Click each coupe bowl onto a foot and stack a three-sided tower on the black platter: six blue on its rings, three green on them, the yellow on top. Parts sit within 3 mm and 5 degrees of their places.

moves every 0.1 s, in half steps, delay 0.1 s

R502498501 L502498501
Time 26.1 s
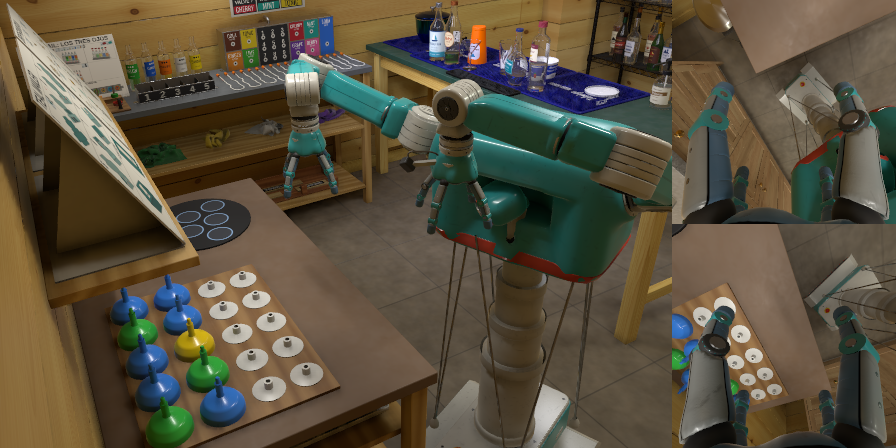C529 R478651566501600500576499435126t500427623i572500623m500572623r428500623e480611636 L549642506500600500424500565126t500573623i573500623m500427623r427500623e608601465

Ri502500499r498500499
Ri509500496r491500496
Ri512500494r488500494
Ri520500487r480500487
hold
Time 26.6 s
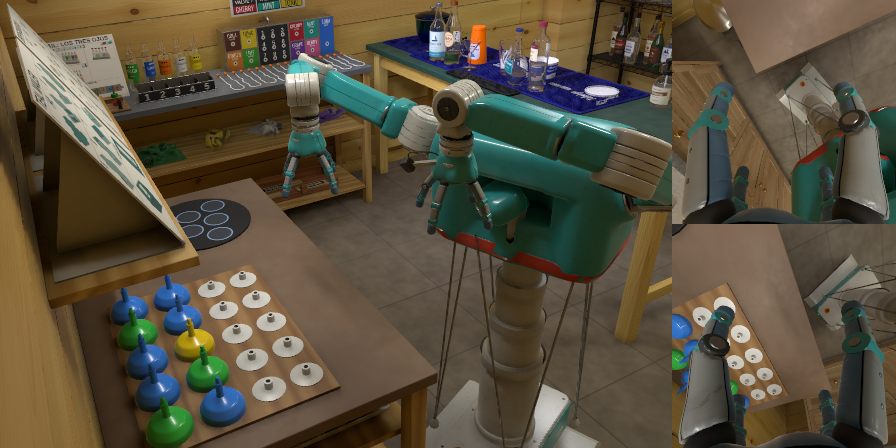C529 R478651566501600500576499435126t500427623i582500619m500572623r418500619e479611636 L549642506500600500424500565126t500573623i573500623m500427623r427500623e608601465

hold
Ri506500496r494500496
hold
hold
R501496498498502499500
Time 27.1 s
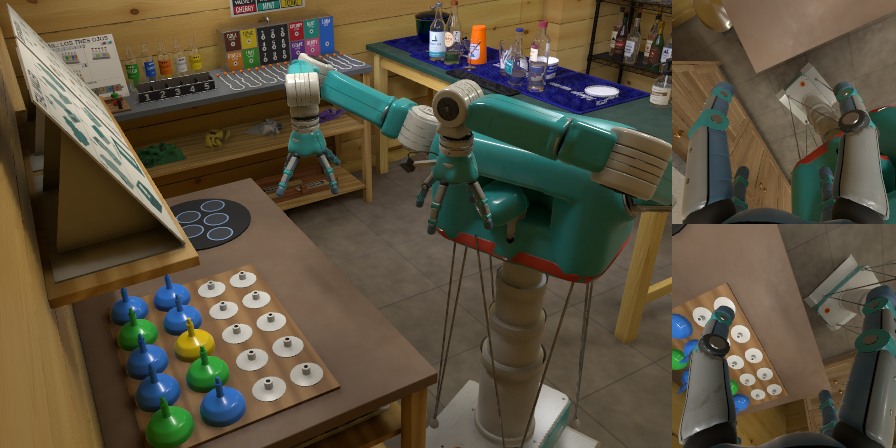C529 R478651566501600500576499435126t500427623i596500609m500572623r404500609e479611636 L549642506500600500424500565126t500573623i573500623m500427623r427500623e608601465

R503498482494508500500
R511498457488518498500
R519498430481528494500e482508461
R526498412477536487500e476518449
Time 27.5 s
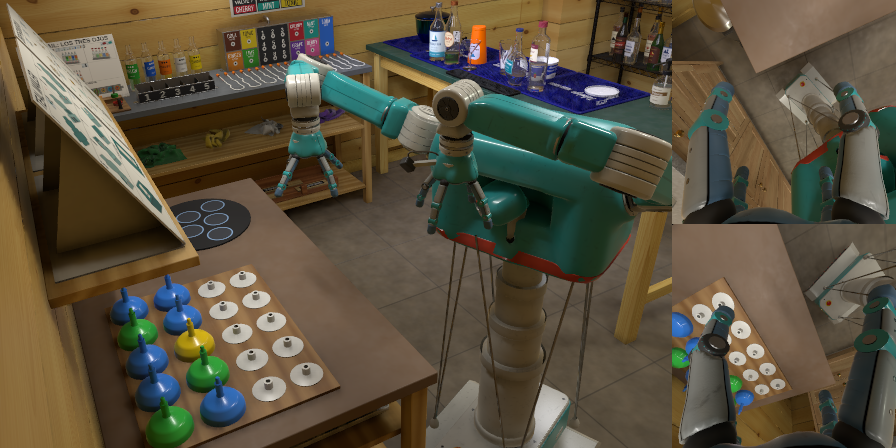C529 R479651561501600495572496430126t500427623i596500608m500572623r404500608e479611634 L549642506500600500424500565126t500573623i573500623m500427623r427500623e608601465

R535498404473540479500e476522447
R541496404472542475500e477526449
R540494414474538474500e480530454 L501496502
R534492433480530475500e486526464
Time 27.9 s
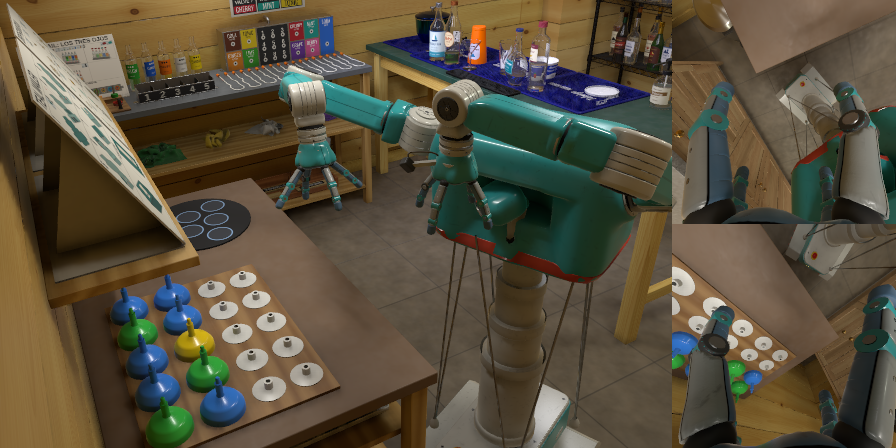C529 R487650537511595472542470414126t500427623i596500608m500572623r404500608e472617620 L549642506500600500424500565126t500573623i573500623m500427623r427500623e608601465

R524492455487520480500e491518481
R513494479493510489500e496510493
hold
hold
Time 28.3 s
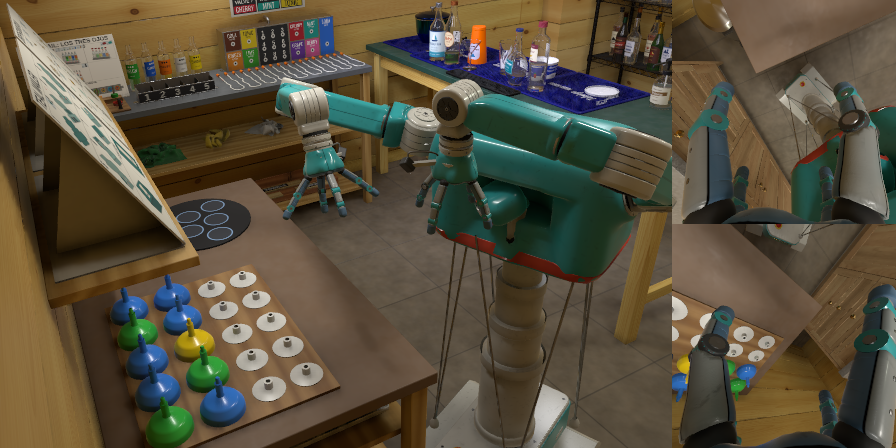C529 R491649528518591463527459413126t500427623i596500608m500572623r404500608e471620617 L549642506500600500424500565126t500573623i573500623m500427623r427500623e608601465

R501498502500500500500
hold
R504496499501504498500t500509500m500492500 L502500492499500504500t500492500i491500500m500509500r509500500
R506494493499508496500t500512500m500488500 L506502479499498510500t500488500i488500500m500512500r512500500
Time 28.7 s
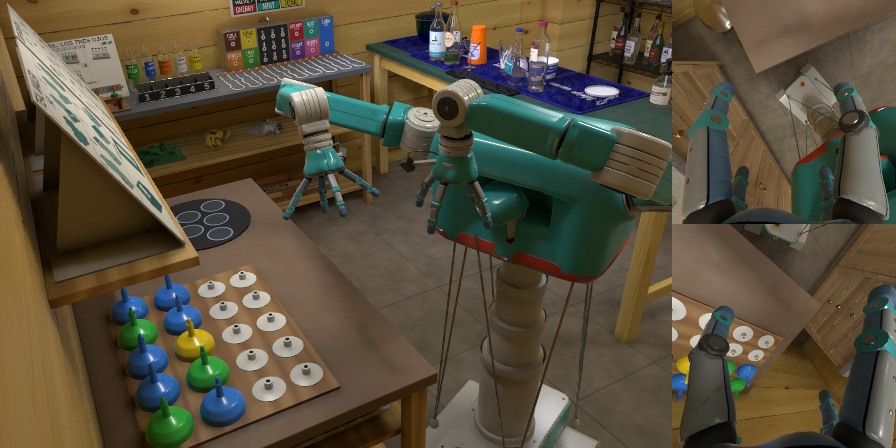C529 R491649528518591462526459413126t500428623i596500608m500572623r404500608e471620617 L549642506500600500424500565126t500572623i572500623m500428623r428500623e608601465

R514488481496516493500t500511500m500489500 L512506452500494521500t500489500i489500500m500511500r511500500
R522484469494528486500t500506500m500497500 L517512422499490533500t500491499i490500499m500510499r510500499
R528480460492534477500t500507502i498500502m500486502r502500502 L523516396496484543500t500494500i489500500m500511500r511500500
R532478455490536470500t500497500i500500501m500498500r500500501 L525518382492478548500t500495500i489500500m500511500r511500500
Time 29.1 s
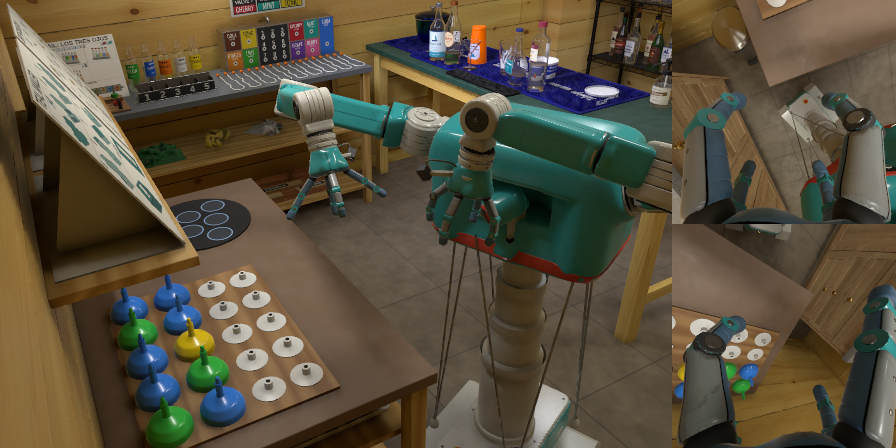C529 R494647522519588456508454411106t500441624i596500608m500561624r404500608e471619614 L551644492480598498422485560101t500558623i557500623m500443623r443500623e619604456

R533476451489536466500t500499499m500498499 L527520374488472548500t500495500i488500500m500512500r512500500
R532476449487530461500t500500498 L526520372486466546500t500493500i488500500m500512500r512500500
R531476451486524456500t500507500m500491500 L525520374485462537500t500492500i488500500m500512500r512500500
R531478453485518452500t500524499i499500501m500467496r501500501 L522522375483456530500t500492500i488500500m500512500r512500500
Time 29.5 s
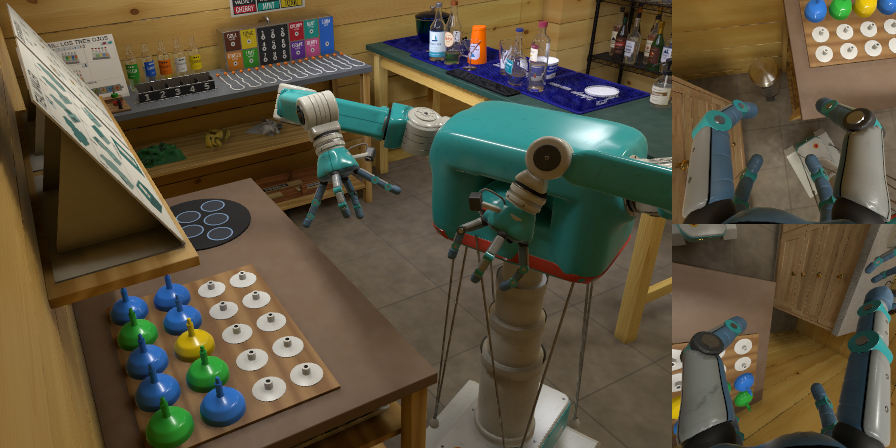C529 R501642511530576443473449418101t500442623i595500610m500556624r405500610e470621609 L555649464449584482419461544080t500551623i543500623m500457623r457500623e645612445

R527480458485512458500t500501500i502500498m500502500r498500498e495520488 L520518389482458524500t500492500i488500500m500512500r512500500
R521482465487506467500t500493499 L518514411487464517500t500491500i488500500m500512500r512500500
R516486475488502476500m500518500 L512508439490474512500t500488500i494500500m500506500r506500500
R508492488494500486500 L506504466494486507500t500488500i494500500m500506500r506500500
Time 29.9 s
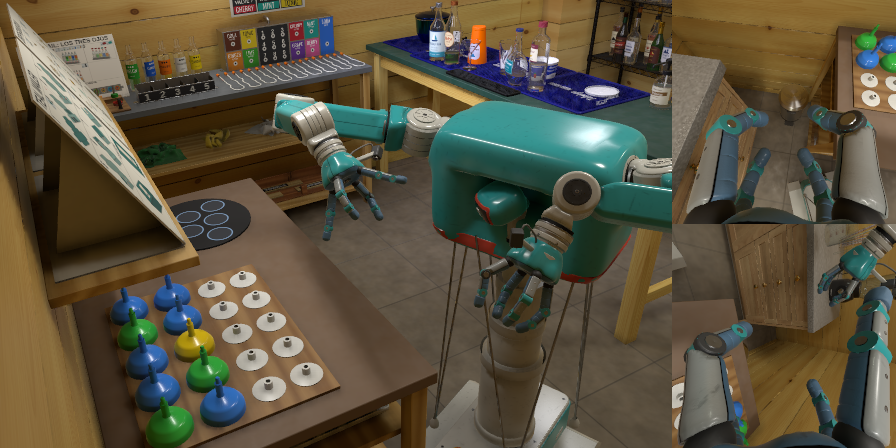C529 R507638501545559433452453426093t500446623i595500610m500552624r405500610e469625605 L559653441445572458417451525056t500540623i530500623m500470623r470500623e657618443

R505496497498500493500t500499500 L504500487498494501500t500488500i496500500m500504500r504500500
Lt500496499i492500498m500508498r508500498
Lt500485494i476500489m500524489r524500489
Lt500496499i495500498m500505498r505500498
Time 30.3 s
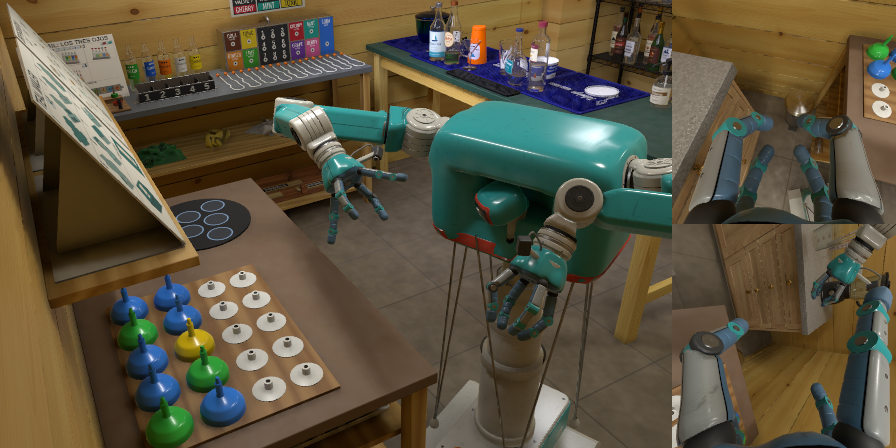C529 R508638500548556432450454427100t500443623i595500610m500556623r405500610e469627604 L559653437446571455416450522037t500528623i523500622m500477622r477500622e658619442

Lt500487495i486500493m500514493r514500493
Lt500504503i512500505m500487505r487500505
Li512500505m500488505r488500505
R501494502 L501494502
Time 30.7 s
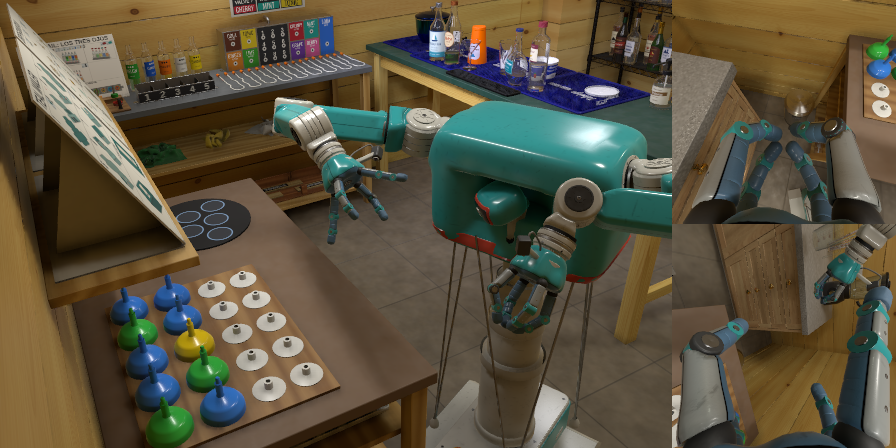C529 R508638500548556432450454427100t500443623i595500610m500556623r405500610e469627605 L559653437446571455416450522022t500520621i515500620m500484620r484500620e658619442

hold
hold
hold
R501502502e497520495 L501502502
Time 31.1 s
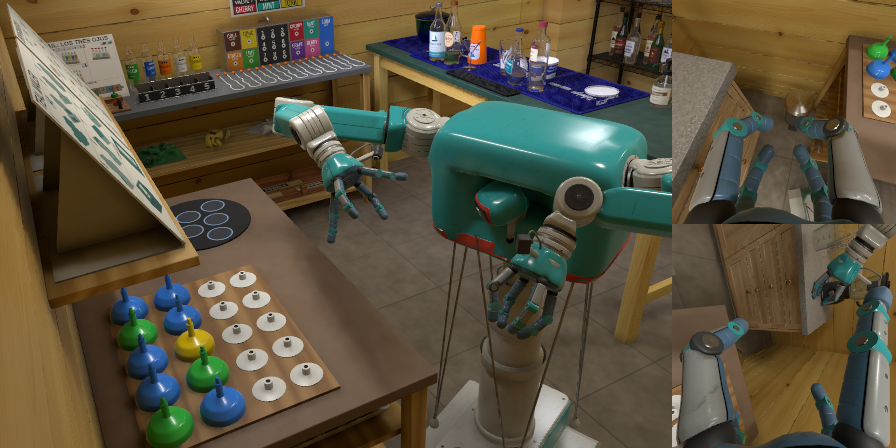C529 R508638500548556432450454427100t500443623i595500610m500556623r405500610e469627605 L559653437446571455416450522036t500525623i524500623m500476623r476500623e658619442

R501516502e493556489 L501516502e494546492
R500534500e491588481 L500536500e490586485
R499544498e492600479 L501548498e488598484
R498546499498502499500e495596482 L500546500e487590488
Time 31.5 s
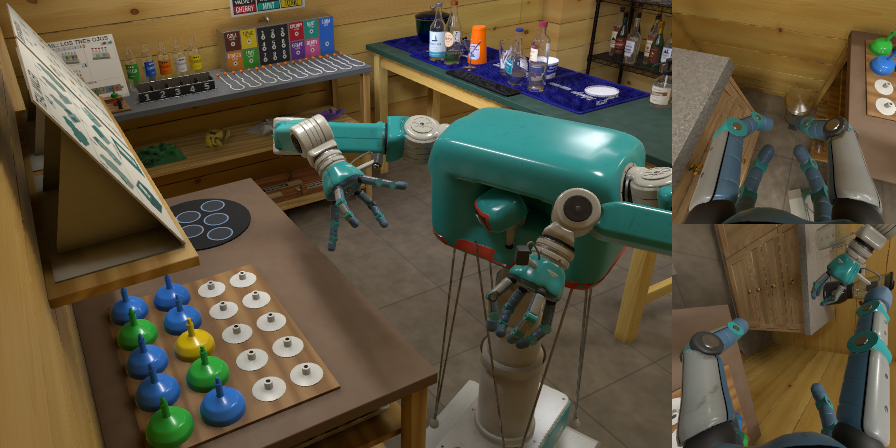C529 R508644500548556432450454427100t500443623i595500610m500556623r405500610e468638602 L559659437446571455416450522036t500525623i525500623m500475623r475500623e657629441

R501540504e497586482 L501540502e486580490
R501528504e498574479 L501528502e486570492
R501512502e501554477 L502512501e487550494
Re502528486 Le493524496
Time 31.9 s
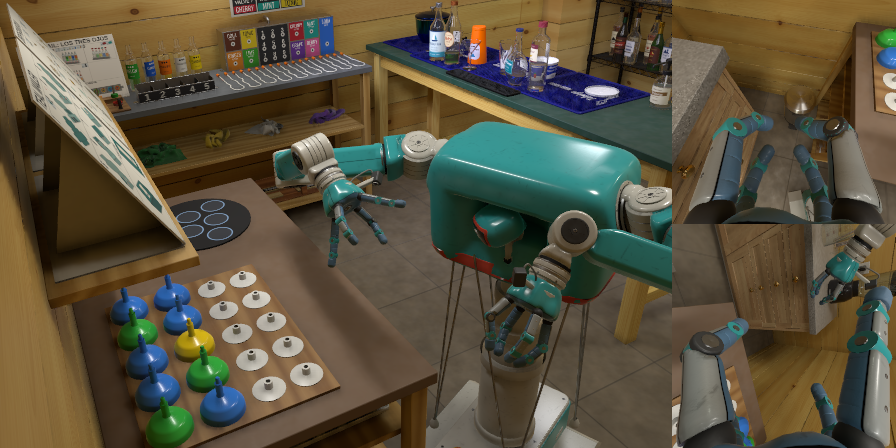C529 R508652500547556432450454427100t500443623i595500610m500556623r405500610e467660597 L559668437446571455416450522036t500525623i525500623m500475623r475500623e654649438

hold
L503498503
hold
hold
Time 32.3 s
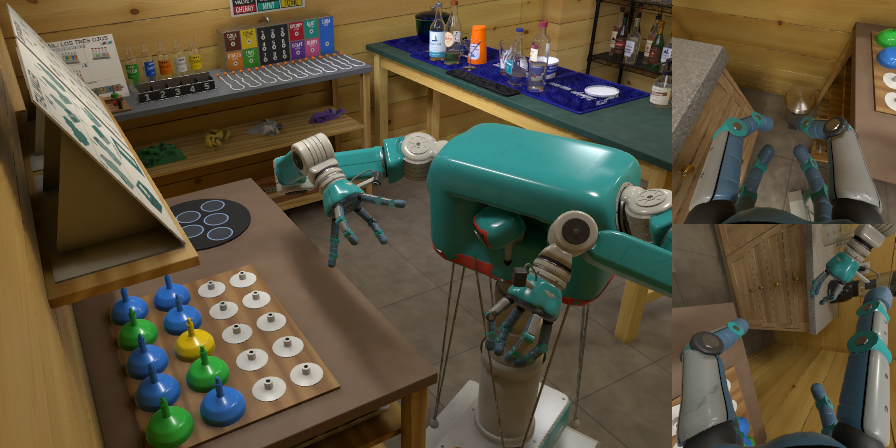C529 R508652500547555432450453427100t500443623i595500610m500556623r405500610e467661596 L559667438446571455416450522036t500525623i525500623m500475623r475500623e654650438

B495500503
B483500510
B468500519
B456500527
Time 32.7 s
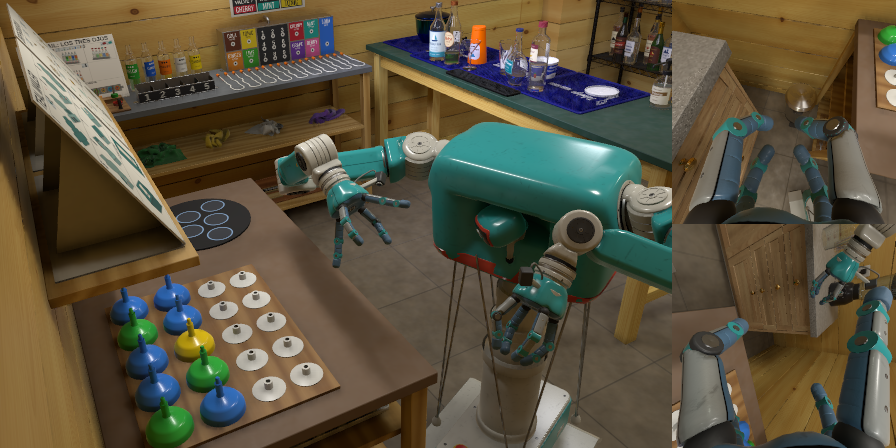C529 R512652502549556433451454426100t500443623i595500610m500556623r405500610e469661597 L564668440447571454416450520036t500525623i525500623m500475623r475500623e658650441

R505494504 B449500533
L502498501500498500500 B446500537
B446501539
B451502537
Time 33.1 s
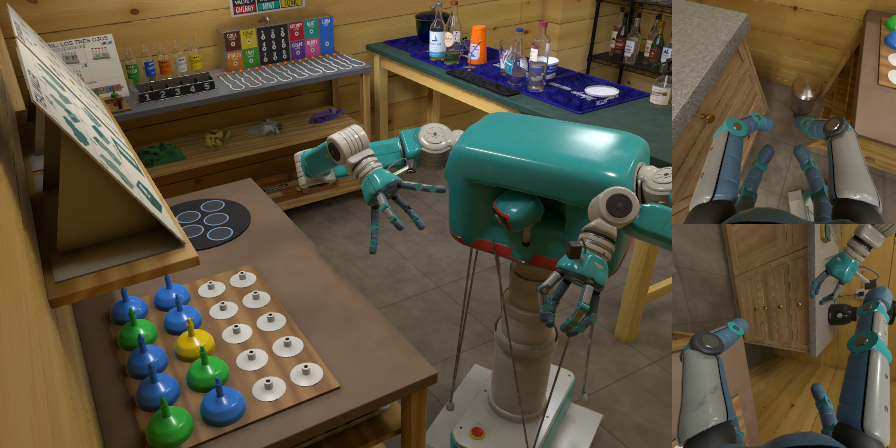C529 R531652514554556436456453423100t500443623i595500610m500556623r405500610e480661605 L588667457451571450415450514036t500525623i525500623m500475623r475500623e679650463

B461502536
B475503532
B488503525
B492503510
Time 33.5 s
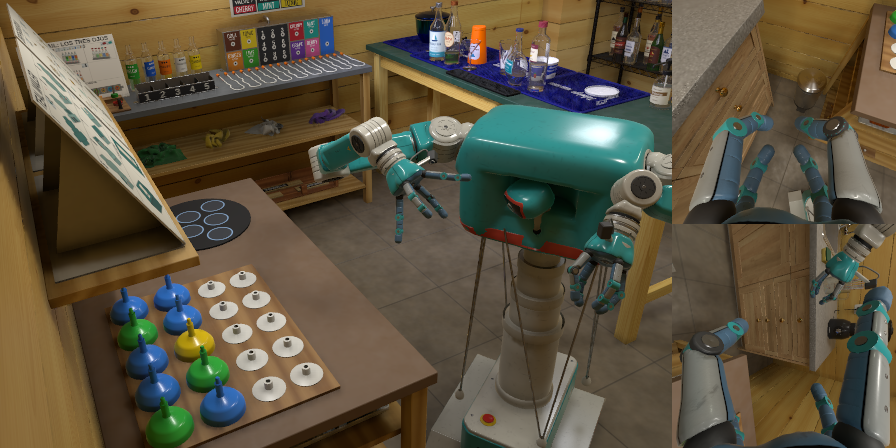C529 R543652522557555439461453421100t500443623i595500610m500556623r405500610e488661611 L603667467453571447414450509036t500525623i525500623m500475623r475500623e695650480

R498498501 L498498501 B486504490
R502494509 B478504473
R503494511 L502492509 B471502469
B465500460
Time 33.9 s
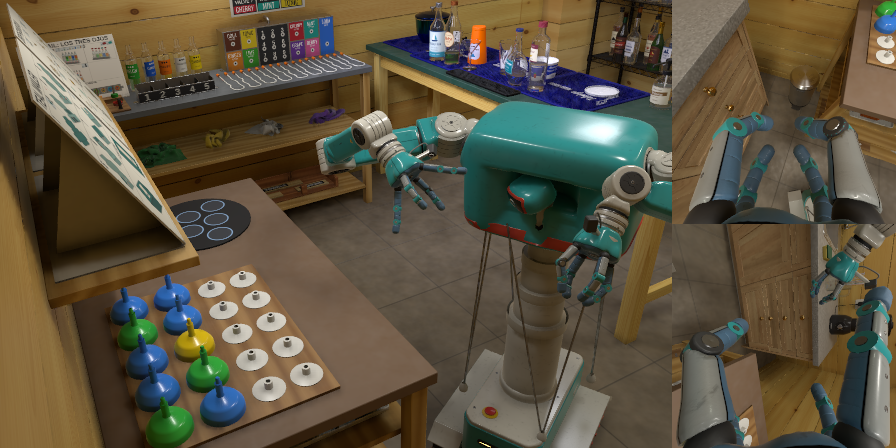C529 R542652535552555435455453424100t500443623i595500610m500556623r405500610e493661624 L598667476450571450415450515036t500525623i525500623m500475623r475500623e693650482

L498498499500502500500 B459499447
R501496504 B456498436
B454497427
R500498500 L500498500 B453496420
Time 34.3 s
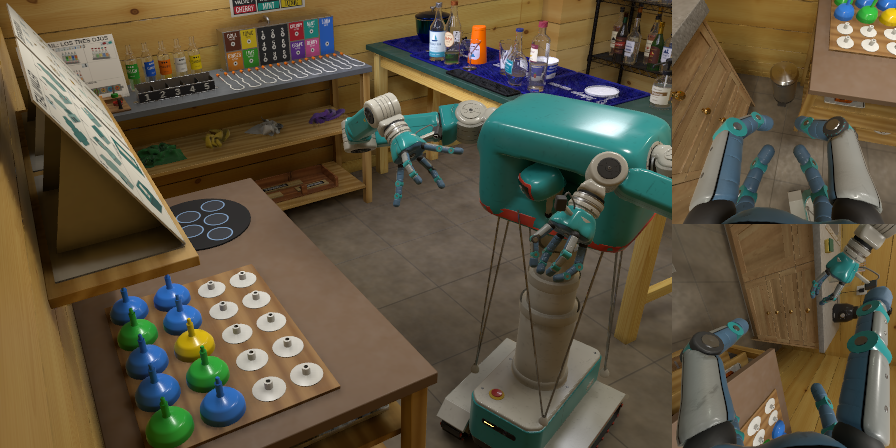C529 R546652567540555427443453433100t500443623i595500610m500556623r405500610e514661666 L590667499441571460419450530036t500525623i525500623m500475623r475500623e684650490

L498500501 B454495415
B458493416
B463492415
R498500501 B469491422
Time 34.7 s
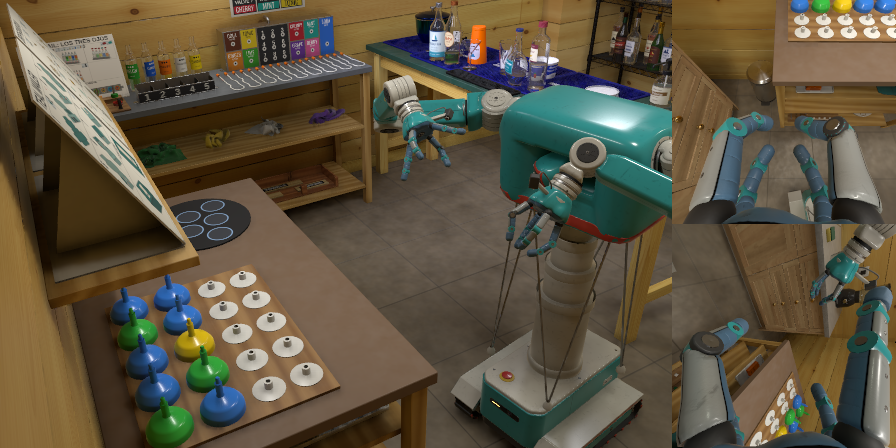C529 R551652593529555422433453442100t500443623i595500610m500556623r405500610e532661692 L585667520436571469424450542036t500525623i525500623m500475623r475500623e678650495

B475490433
R501498498 B483488447
L501498498 B492487461
R497500497 B504486470
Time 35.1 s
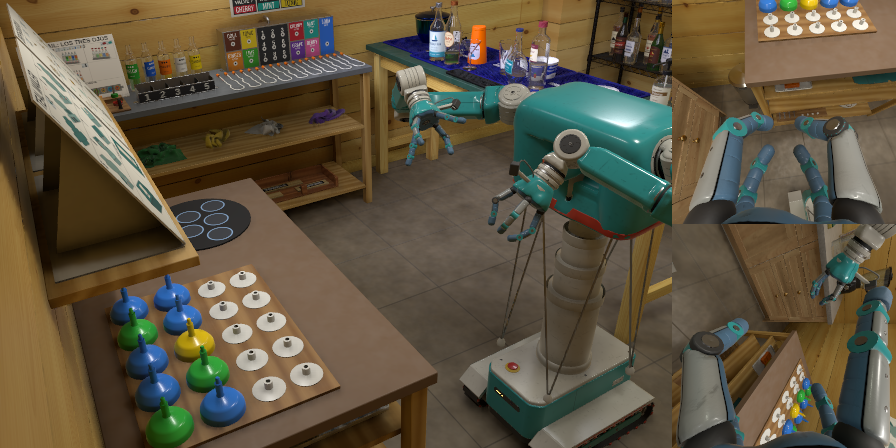C529 R554652611519555419427453451100t500443623i595500610m500556623r405500610e549661713 L579667534433571477430450551036t500525623i525500623m500475623r475500623e669650499

B518485474
L496500499 B531484481
B542485479
B552484471
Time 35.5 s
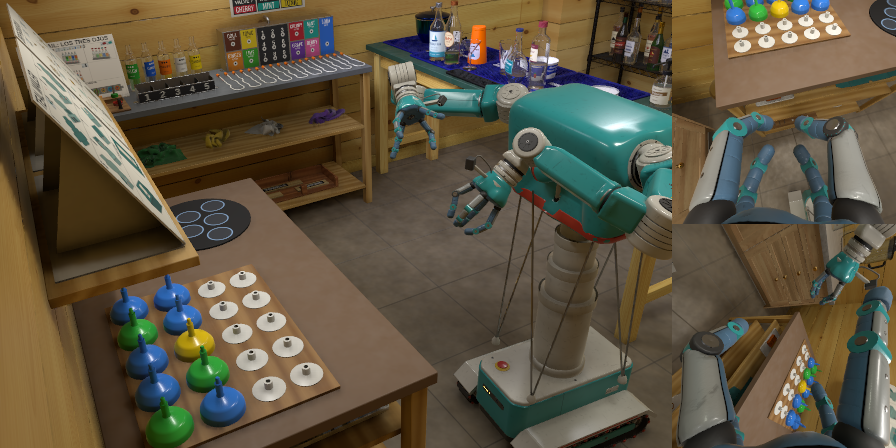C529 R542652621509555417421453460100t500443623i595500610m500556623r405500610e553661724 L556667542431571486437450560036t500525623i525500623m500475623r475500623e644650497

B558483465
B561482461
B560481463
B555480471
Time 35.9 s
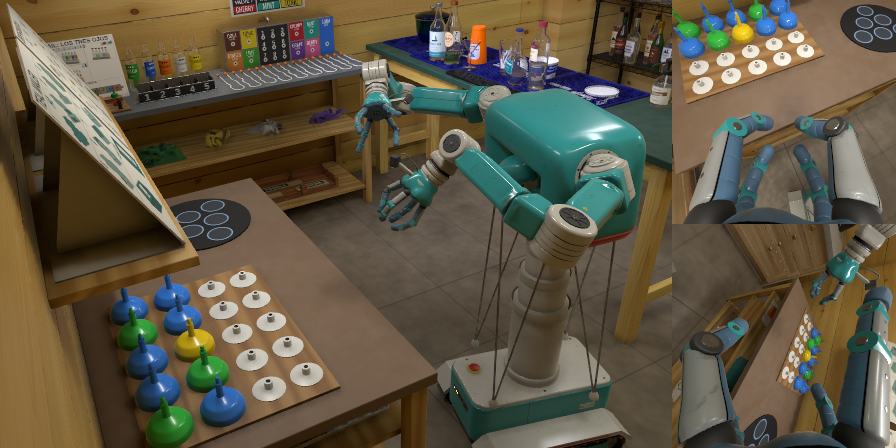C529 R517652633494556417415453475100t500443623i595500610m500556623r405500610e545661732 L517667552429571499448450569036t500525623i525500623m500475623r475500623e598650493

B548479479
B539478489
L506494500 B527477502
B515476515
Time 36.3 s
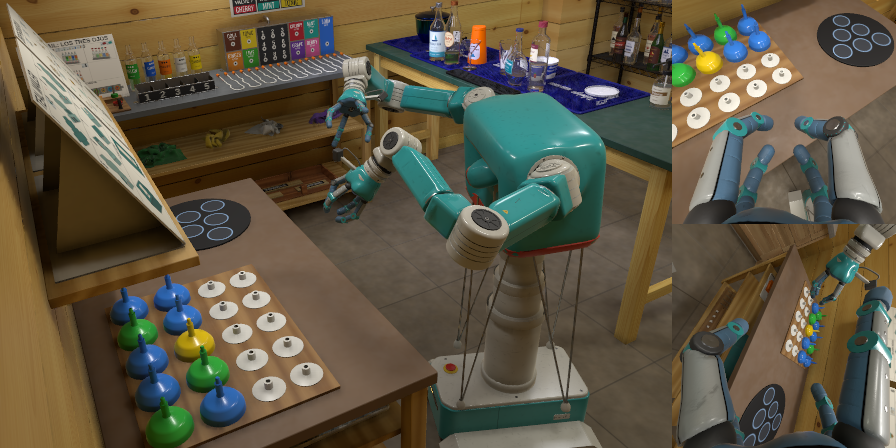C529 R500652644484556418413454485100t500443623i595500610m500556623r405500610e541661740 L491668563430571507457450575036t500525623i525500623m500475623r475500623e560650495

R507494498 L509494498499498502500 B514476529
B523477532
L494502500 B536479548
R492502498 B546481567
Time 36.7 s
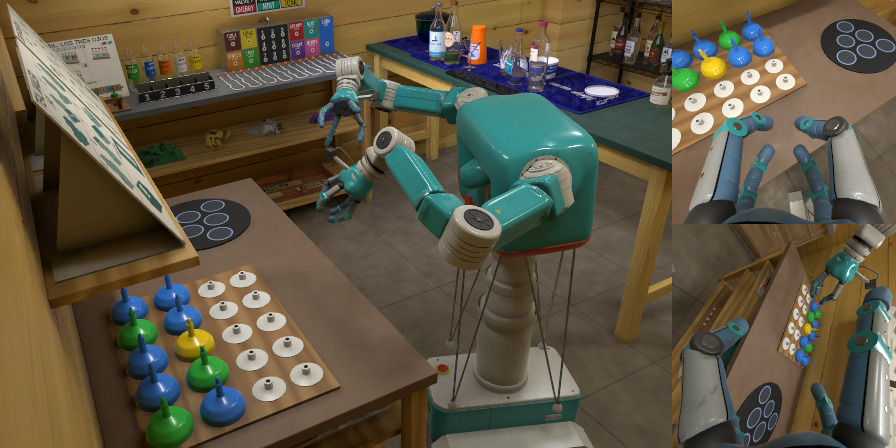C529 R494652641486555418413453483100t500443623i595500610m500556623r405500610e533661738 L486667560429570505455450574036t500525623i525500623m500475623r475500623e554650494

R500498494 B554483580
L504496499 B560487584
L501500498 B563490587
B563493587
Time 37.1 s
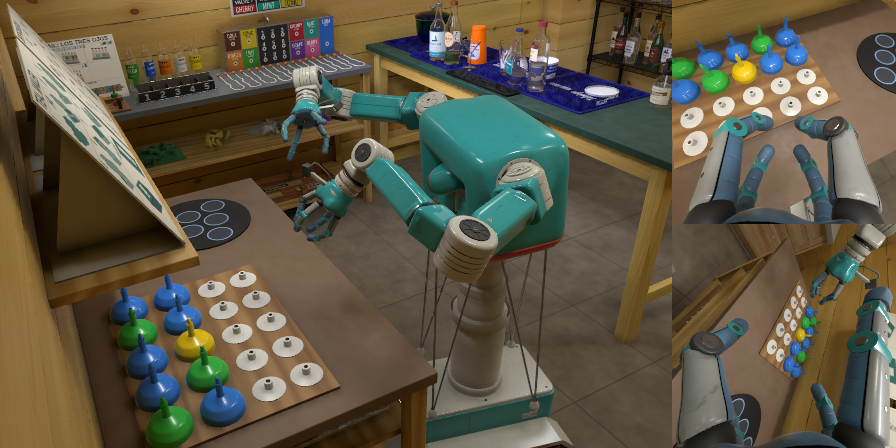C529 R469652619499555417417453470100t500443623i595500610m500556623r405500610e497661724 L475667539429570494444450566036t500525623i525500623m500475623r475500623e551650485

R502496499 B559495581
B550498571
B539500557
L506494502 B527502535
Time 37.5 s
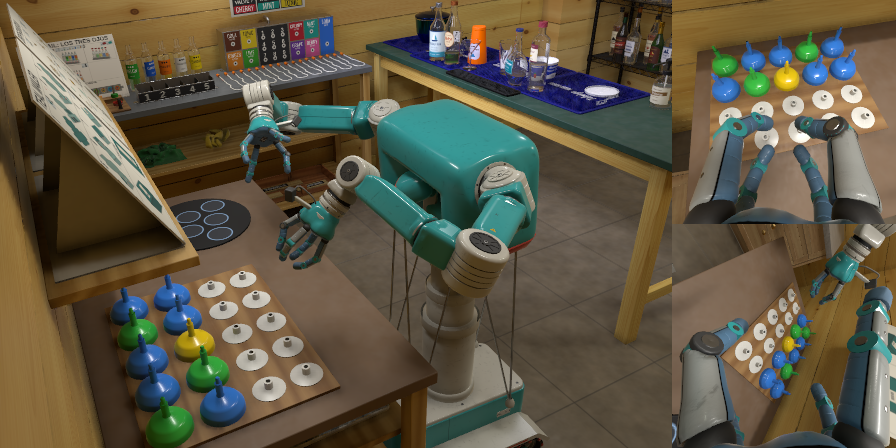C529 R449652591514556418423454455100t500443623i595500610m500556623r405500610e456661699 L469668513432571481433450555036t500525623i525500623m500475623r475500623e555650474

R505496506 L503494505 B513503516
R505496506 L503494505
R507494506 L505494506
hold
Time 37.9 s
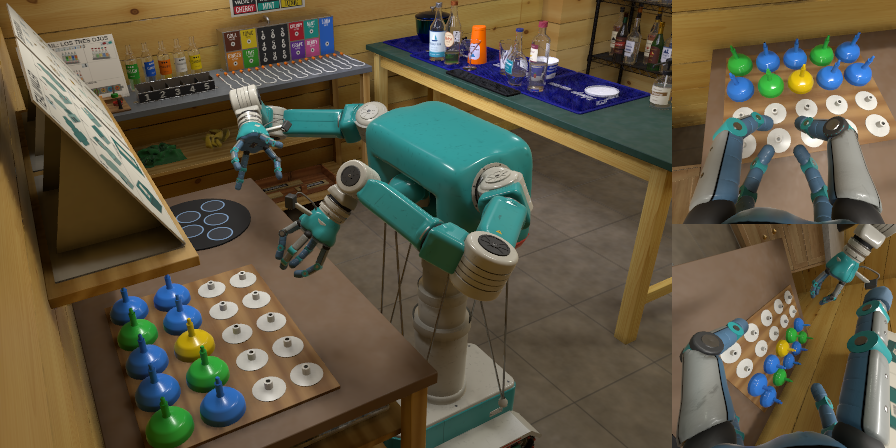C529 R446652585518555419426453452100t500443623i595500610m500556623r405500610e445661689 L470667508432570478431450552036t500525623i525500623m500475623r475500623e557650472

hold
L502496501
hold
hold
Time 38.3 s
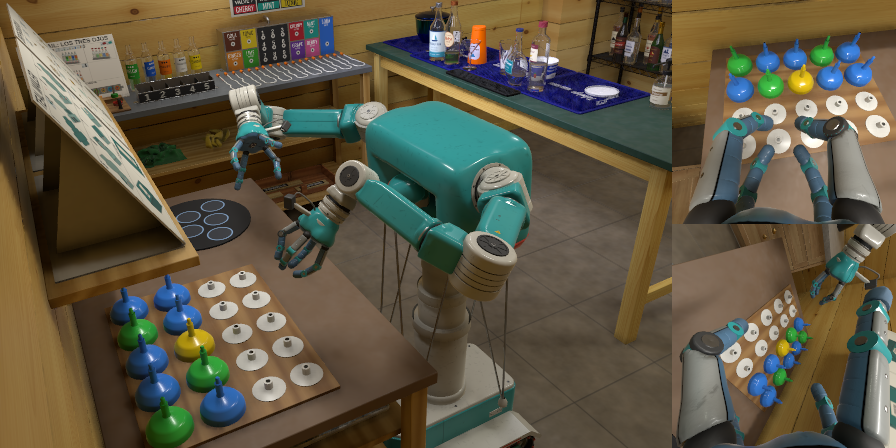C529 R446652585518555419426453452100t500443623i595500610m500556623r405500610e444661689 L469667507433571478431450552036t500525623i525500623m500475623r475500623e557650472

hold
B505500500
B517500498
B530500496
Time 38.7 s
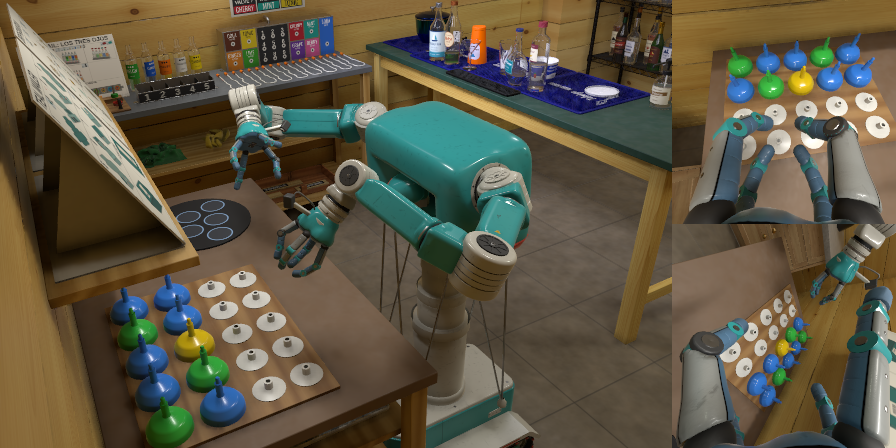C529 R445652584518555419426453452100t500443623i595500610m500556623r405500610e444661689 L468667507432570478431450552036t500525623i525500623m500475623r475500623e556650471

B538499491
B537499488
B528499489
B514499491
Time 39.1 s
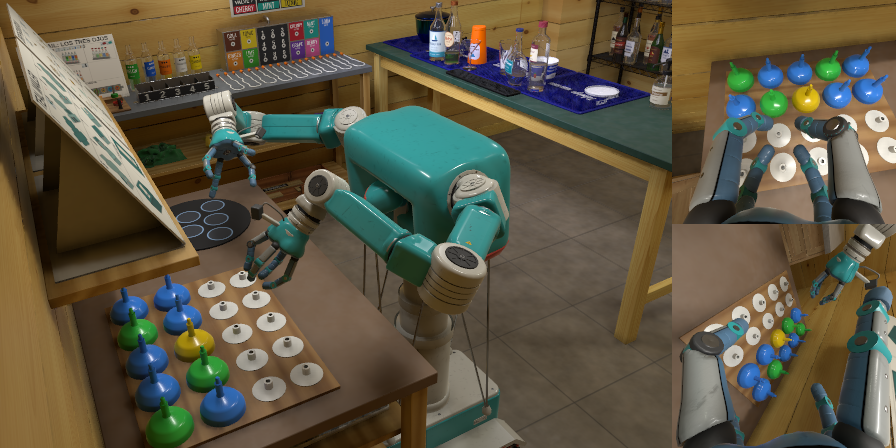C529 R430652576518556419426454452100t500443623i595500610m500556623r405500610e430661681 L453668499433571478431450552036t500525623i525500623m500475623r475500623e543650464

hold
hold
hold
hold
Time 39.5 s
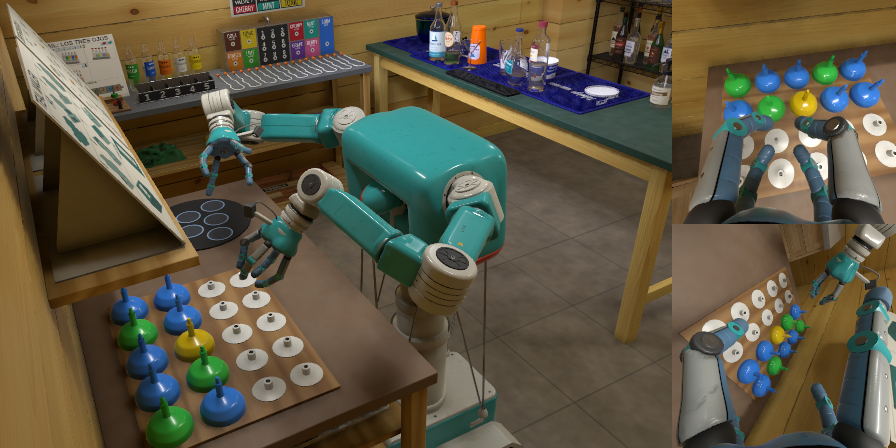C529 R429652577516555418425453453100t500443623i595500610m500556623r405500610e429661682 L451667499432570479432450553036t500525623i525500623m500475623r475500623e538650463

hold
hold
hold
hold
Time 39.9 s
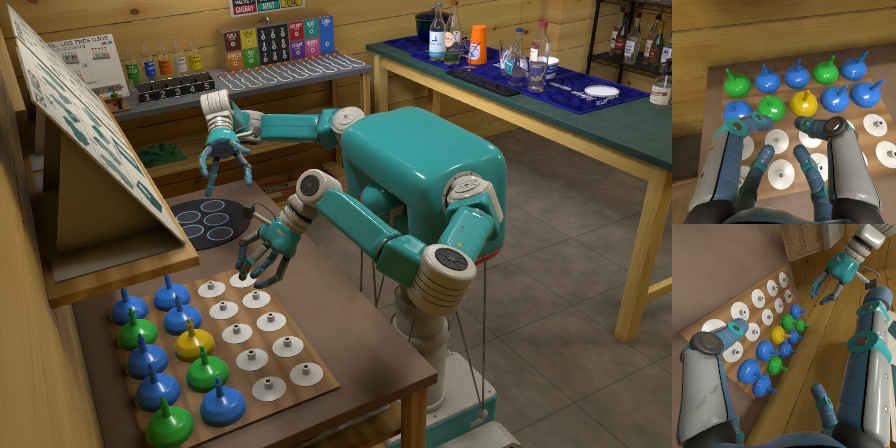C529 R429652577517556418425453453100t500443623i595500610m500556623r405500610e429661681 L451667499432571479431450553036t500525623i525500623m500475623r475500623e538650462

L493500496 B500500500
L481504488
L463512477501498498500
L448518466501496496500
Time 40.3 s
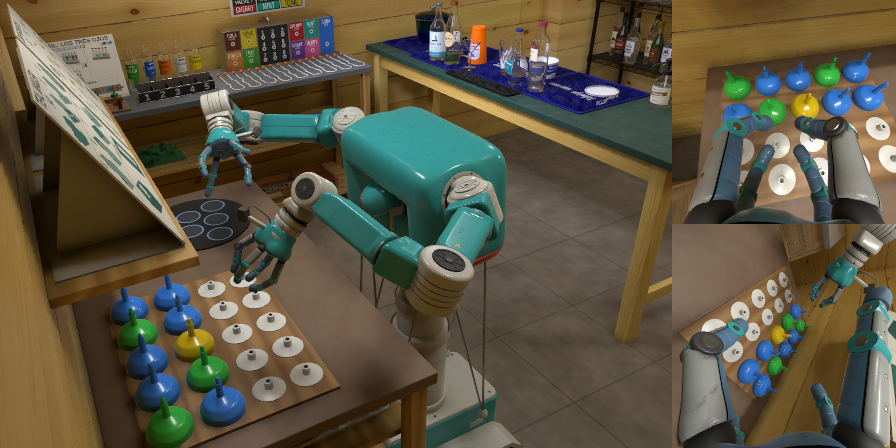C529 R429652577517556418425453453100t500443623i595500610m500556623r405500610e429661681 L447668497433571479431450553036t500525623i525500623m500475623r475500623e537650463

L433522457501496496500
L426524453501496496500
L422526452501496496500
L424524452501496496500
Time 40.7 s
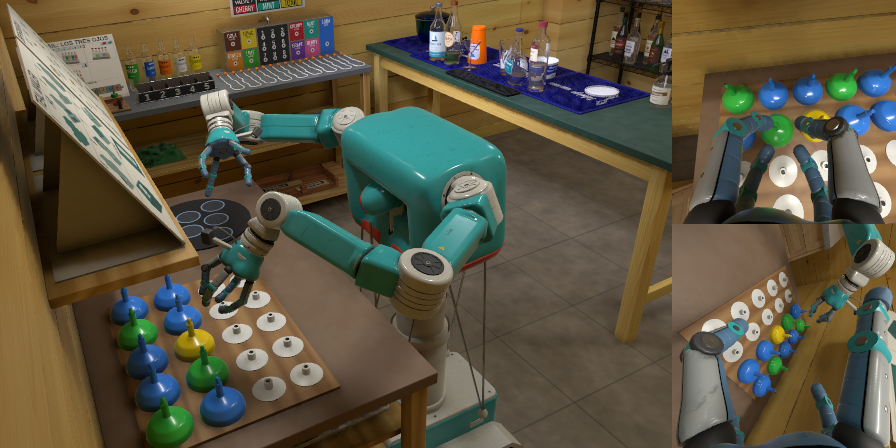C529 R429652577516556418425453453100t500443623i595500610m500556623r405500610e429661681 L432674488436574478428452550036t500525623i525500623m500475623r475500623e530654466

L426526453501496496500
L428528454501496498500
L441528461501496498500
L454524472501496498500
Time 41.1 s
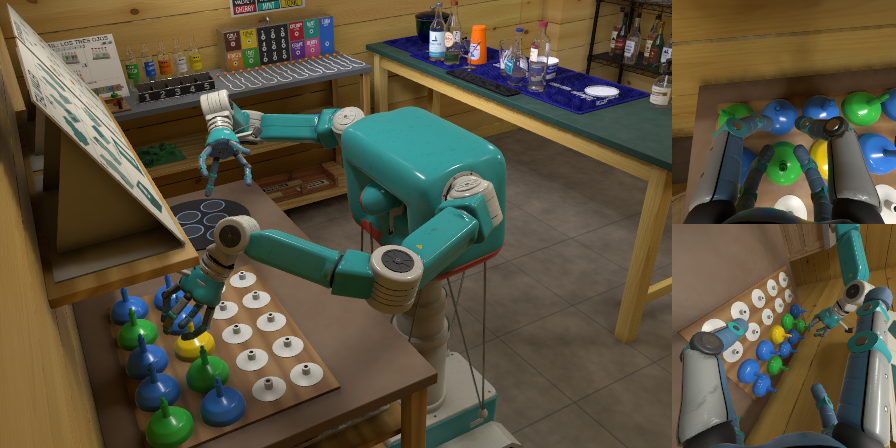C529 R429652577516556418425453453100t500443623i595500610m500556623r405500610e429661681 L415681477439576477425454547036t500525623i525500623m500475623r475500623e519656473

L472518483
L488510492
L497504497
L500498500500500500500
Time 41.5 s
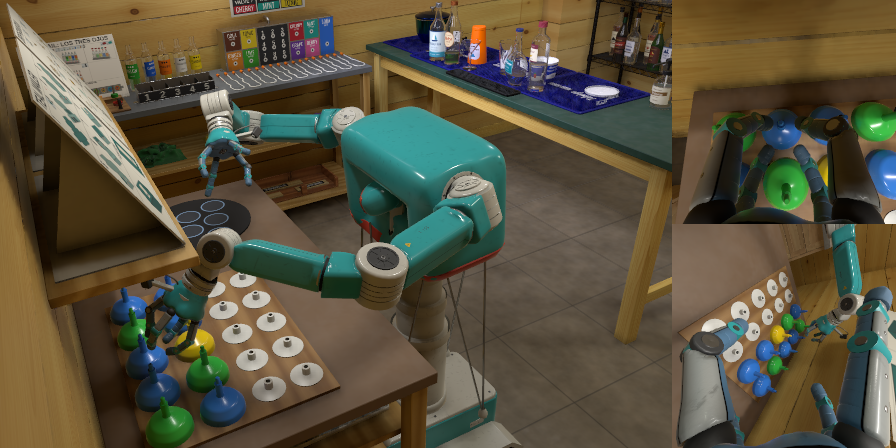C529 R429652577516556418425453453100t500443623i595500610m500556623r405500610e429661681 L410685474440577476424454546036t500525623i525500623m500475623r475500623e513657478

hold
hold
hold
L500506500
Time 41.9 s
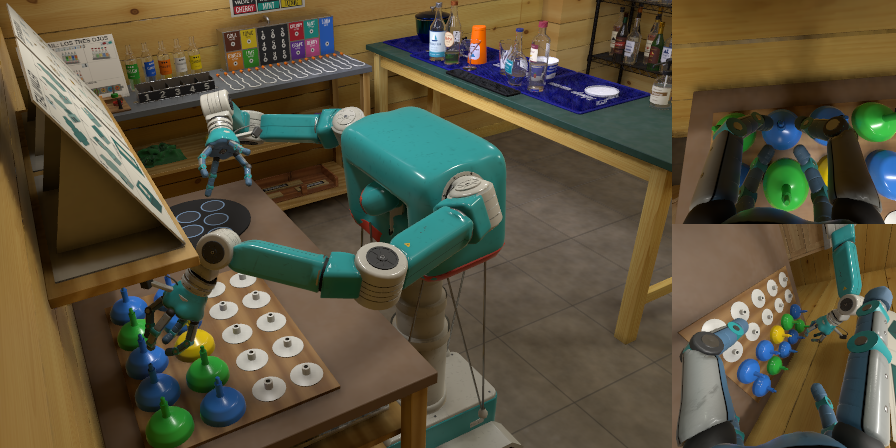C529 R429652577517556418425453453100t500443623i595500610m500556623r405500610e429661681 L409685474440577476423455546036t500525623i525500623m500475623r475500623e513657478

L497514497
L494526492
L490536491
L488540492
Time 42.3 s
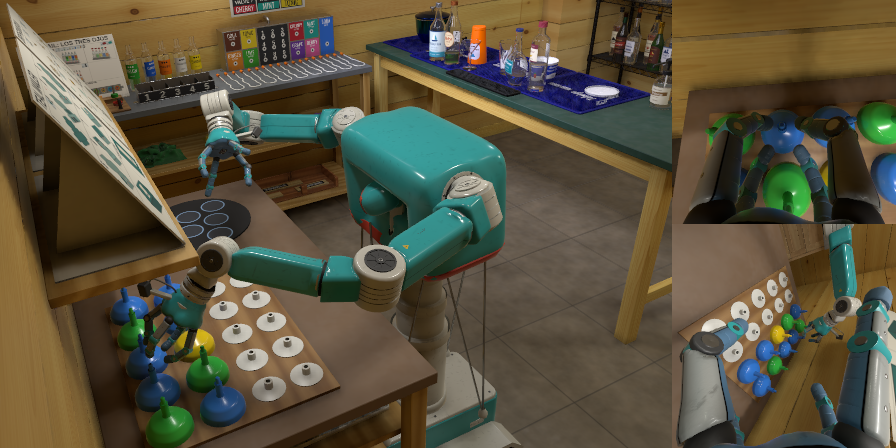C529 R429652577517556418425453453100t500443623i595500610m500556623r405500610e429661681 L408690473440577476423455546036t500525623i525500623m500475623r475500623e512659479

L488536492
L489534495
L491530495t500496500i496500500m500504500r504500500
L494522498t500495500i495500500m500505500r505500500
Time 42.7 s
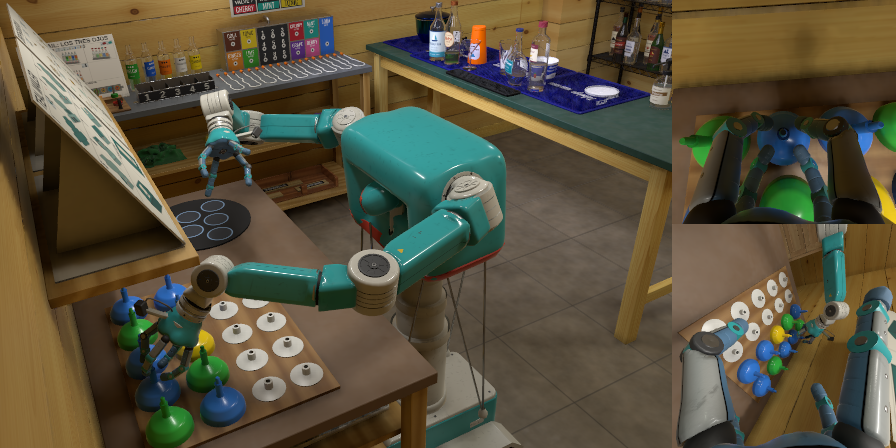C529 R429652577517556418425453453100t500443623i595500610m500556623r405500610e429661681 L405699471440577476423454546036t500525623i525500623m500475623r475500623e510663481

L496512499t500495500i495500500m500505500r505500500
Lt500495500i495500500m500506500r505500500
Lt500495500i495500500m500505500r505500500
L502496501t500495500i494500500m500506500r506500500
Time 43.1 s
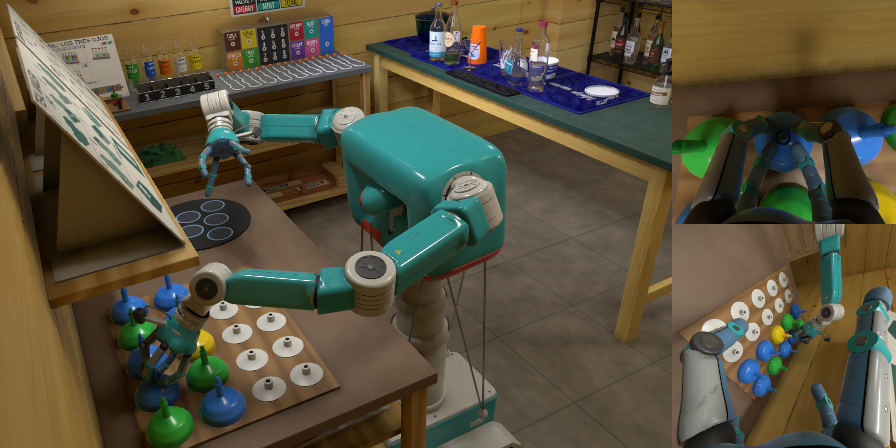C529 R429652577517556418425453453100t500443623i595500610m500556623r405500610e429661681 L404702471440577476424455546023t500518623i519500623m500482623r481500623e509665483

Lt500495500i494500500m500506500r506500500
Lt500495500i494500500m500506500r506500500
Lt500495500i494500500m500506500r506500500
Lt500498499i496500498m500504498r503500498
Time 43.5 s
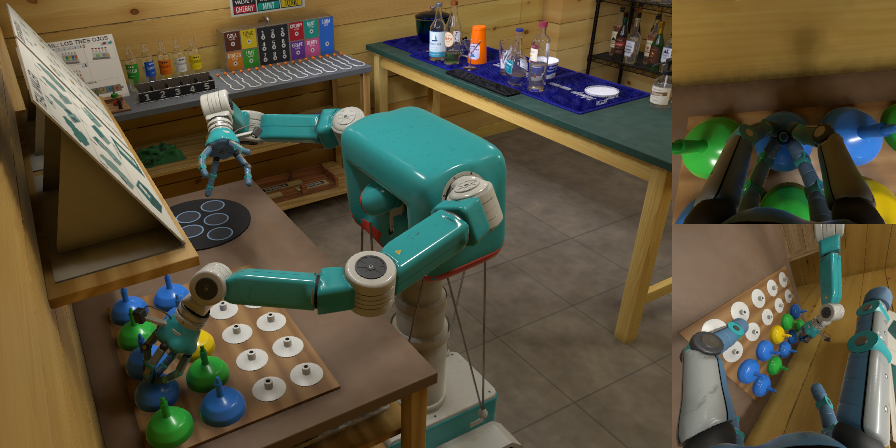C529 R429652577517555418425453453100t500443623i595500610m500556623r405500610e429661681 L404702471440577476424454546013t500513624i514500625m500486625r487500624e509665483

Lt500495497i491500495m500509495r508500495
Lt500491494i487500492m500514491r513500492
Lt500490494i486500492m500516491r515500492
Lt500491495
Lm500515492
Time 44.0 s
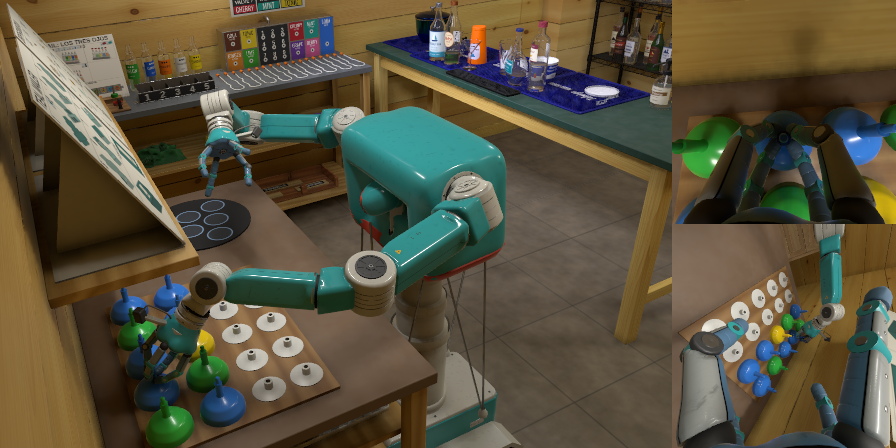C529 R429652577517555418425453453100t500443623i595500610m500556623r405500610e429661681 L404702471440577476423455546012t500512623i512500623m500487624r487500623e509665483

L502498501
R502498499 L502488501
R502500494 L503474503
R501500490 L510450507
